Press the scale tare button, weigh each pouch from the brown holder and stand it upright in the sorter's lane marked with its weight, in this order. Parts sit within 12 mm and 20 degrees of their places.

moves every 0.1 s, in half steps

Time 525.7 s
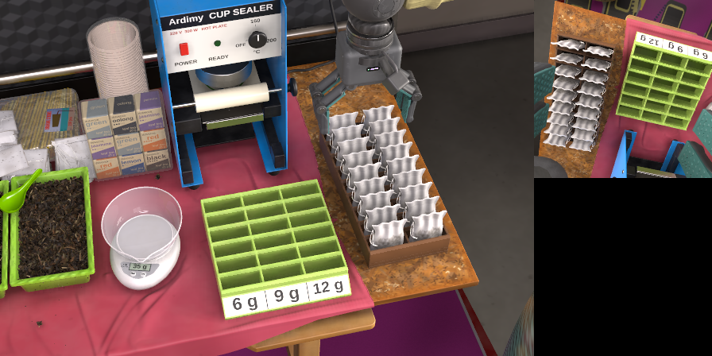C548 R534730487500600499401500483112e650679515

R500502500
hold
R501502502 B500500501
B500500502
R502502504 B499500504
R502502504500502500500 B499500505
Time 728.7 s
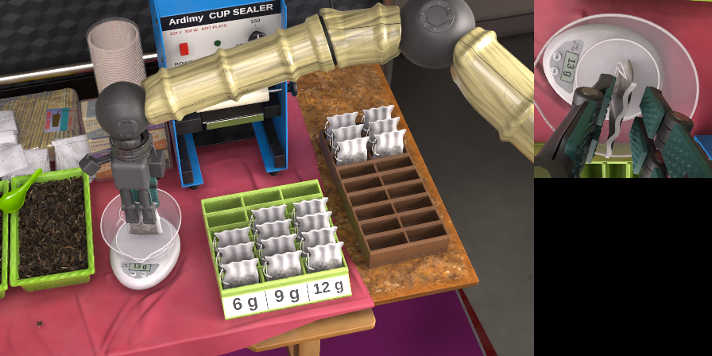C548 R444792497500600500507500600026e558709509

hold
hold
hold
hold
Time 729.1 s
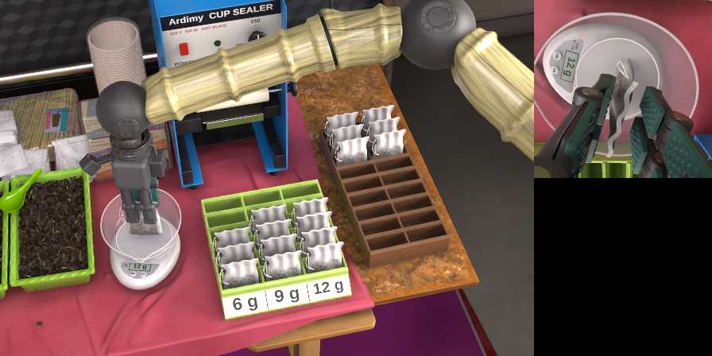C548 R444792497500600500507500600026e557710509

hold
hold
hold
R496502502
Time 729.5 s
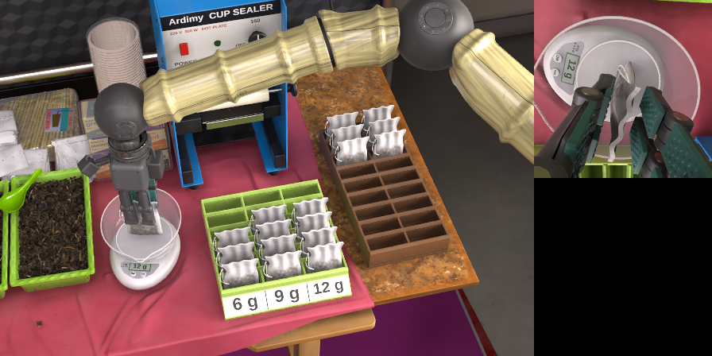C548 R443793497500600500507500600026e557710509

hold
R497504499
hold
hold
R497504499500500500480
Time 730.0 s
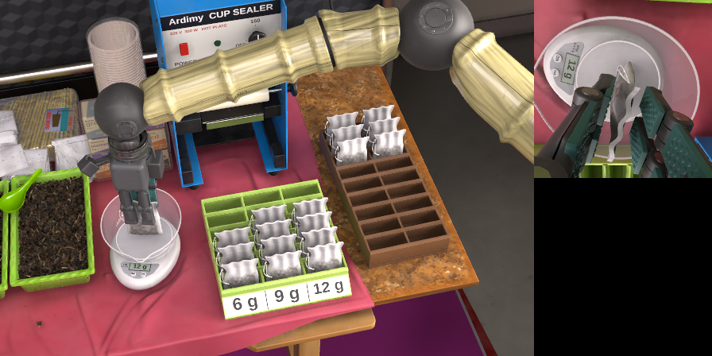C548 R443792497500600500507500600026e557710509

hold
hold
R496504500
R496500500
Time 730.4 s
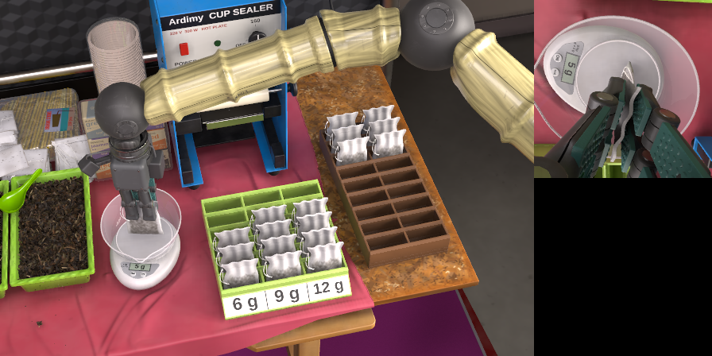C548 R443792497500600500507500600009e557710508

R496482500
R500458500
R510438502500498500497
R527432504
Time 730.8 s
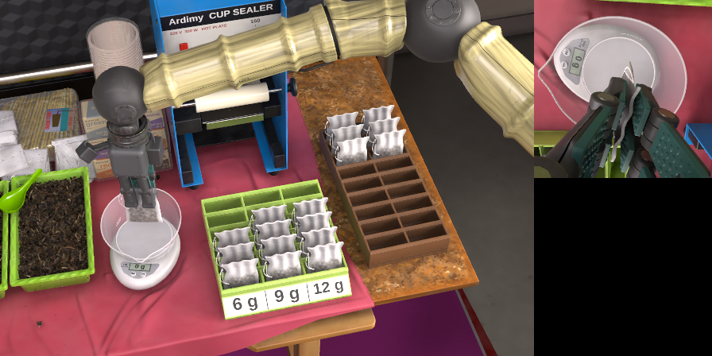C548 R444782497500600500506500600008e559706509

R553442511500494500500
R579460518500490500500
R599480522499488498500
R609494525499488498500
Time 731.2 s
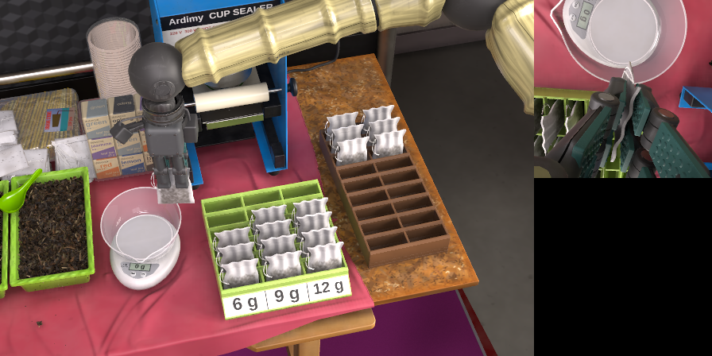C548 R461775500500600501499499600008e575697518

R614502525499488498500
R613504524497488499500
R608504524499488498500
R603506522501488497500
